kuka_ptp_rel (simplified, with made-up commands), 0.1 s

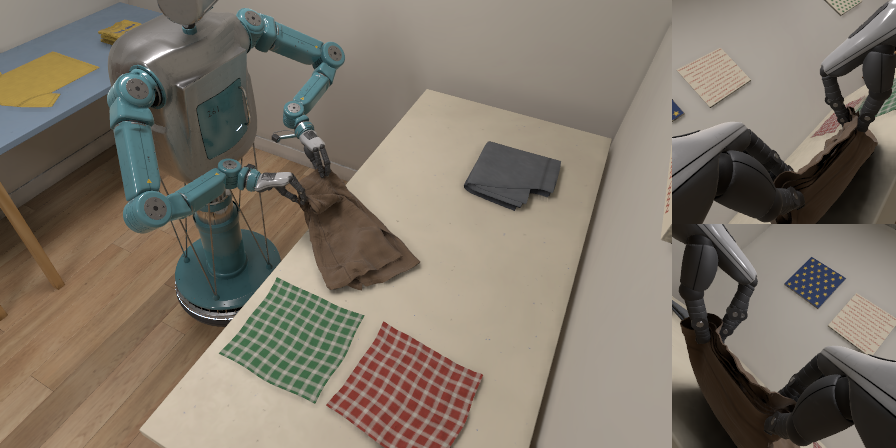R joints 50 40 -95 124 -41 -68 94, 446 -58 891, 63 22 -74, 70 25 67, 0, tips 15 36 125, 21 52 126, 3 50 125. L joints 60 47 -99 129 -29 -60 92, 443 69 901, 52 -26 -81, -73 36 -58, 2, tips 16 -36 125, 22 -53 126, 6 -54 126. Torso joints 310. Base. Camera 1067 -932 1852, -35 61 -71, 86 50 0

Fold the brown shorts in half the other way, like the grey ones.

R: PTP_REL {A1 2.86, A2 0.38, A3 1.92, A4 2.49, A5 7.99, A6 -0.91, A7 -3.63}
L: PTP_REL {A1 3.31, A2 -0.07, A3 1.36, A4 1.66, A5 7.52, A6 -1.33, A7 -2.99}
L: GRIP(0.0)
